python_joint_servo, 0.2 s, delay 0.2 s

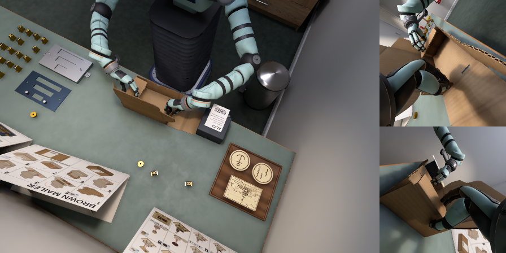R joints 63 21 -31 75 95 -61 -42, 618 46 67, 35 38 -86, 1 91 40, 51, tips 12 8 104, 17 71 105, 4 71 105. L joints 54 57 -33 83 116 -76 -41, 595 243 33, 22 -2 -98, -17 98 -6, 0, tips 12 -34 103, 17 -43 104, 4 -45 105. Torso joints 175. Base. Camera 977 441 1022, -34 -9 -93, -46 88 8
right.servo_j([1.092, 0.375, -0.534, 1.310, 1.665, -1.071, -0.736])
right.gripper.move(0.051)
right.move_thumb(0.012, 0.008, 0.104)
right.move_index(0.017, 0.071, 0.105)
right.move_middle(0.004, 0.071, 0.105)
left.servo_j([0.949, 1.001, -0.579, 1.450, 2.033, -1.323, -0.711])
left.gripper.move(0.000)
left.move_thumb(0.012, -0.034, 0.103)
left.move_index(0.017, -0.043, 0.104)
left.move_middle(0.004, -0.045, 0.105)
torso.move(0.175)
base.move(0.000, 0.000, 0.000)

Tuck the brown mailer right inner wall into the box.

right.servo_j([1.211, 0.373, -0.669, 1.265, 1.550, -1.190, -0.559])
right.gripper.move(0.049)
right.move_thumb(0.013, 0.009, 0.104)
right.move_middle(0.004, 0.070, 0.105)
left.servo_j([0.948, 0.995, -0.581, 1.436, 2.033, -1.325, -0.719])
left.move_thumb(0.018, -0.061, 0.089)
left.move_index(0.016, -0.026, 0.094)
left.move_middle(0.004, -0.035, 0.100)
